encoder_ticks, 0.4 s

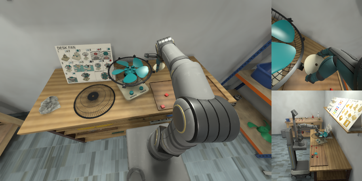R joints 22 -8 15 106 -16 48 31, 470 -71 227, 0 0 -100, 87 -50 0, 66, tips 13 3 105, 20 84 106, 5 77 105. Torso joints 492. Base. Head -9 53. Camera 13 148 607, 60 -9 -79, -15 -99 0
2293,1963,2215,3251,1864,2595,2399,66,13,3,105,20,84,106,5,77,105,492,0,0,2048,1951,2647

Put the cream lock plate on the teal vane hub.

2200,2061,2351,3128,1717,2714,2649,51,13,9,105,20,81,106,5,76,105,492,0,0,2048,1951,2647
